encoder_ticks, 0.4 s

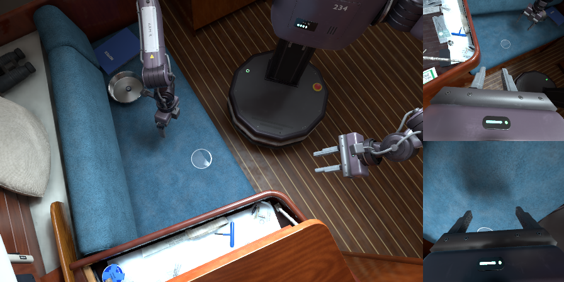R joints 61 81 -88 102 -53 -13 23, 426 -420 604, 20 0 -98, -97 11 -19, 100. L joints 102 58 -93 108 -54 23 -104, 518 94 888, 17 -65 -74, -97 -26 0, 36. Torso joints 539. Camera 795 -142 1760, -28 -8 -96, -26 97 -1
2745,2969,1042,3205,1443,1901,2306,100,3204,2704,994,3275,1437,2306,868,36,539

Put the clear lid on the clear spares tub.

2776,2774,1044,3135,1318,1806,2275,100,3204,2705,994,3276,1437,2306,868,36,539
